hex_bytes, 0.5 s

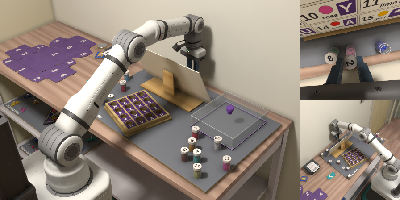R 142 900 1465, 0 100 -1, -61 1 79, 27. Base. Camera 996, -3 58 81, 100 5 0

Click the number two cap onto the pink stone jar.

8048128B3800800800DC2800800800
